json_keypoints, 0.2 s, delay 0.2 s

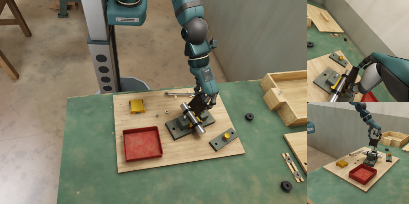R 340 -585 186, 2 1 -100, 39 -92 0, 33, tips 14 15 124, 16 82 126, 6 45 62. Base. Camera 120 -972 725, 7 57 -82, 100 -3 7
{"arm": {"points": [338.2, -586.2, 305.7, 329.9, -560.5, 185.8, 350.4, -609.4, 185.6], "thumb": [14.2, 15.3, 124.3], "index": [15.9, 81.7, 125.6], "middle": [6.2, 44.8, 62.5]}, "base": [0.0, 0.0, 0.000]}

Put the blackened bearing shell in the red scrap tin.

{"arm": {"points": [337.4, -586.3, 307.4, 332.0, -567.5, 187.5, 346.7, -602.6, 187.4], "thumb": [17.4, 44.9, 117.0], "index": [18.3, 51.7, 119.4], "middle": [6.2, 44.8, 62.4]}, "base": [-4.2, 0.0, 0.000]}
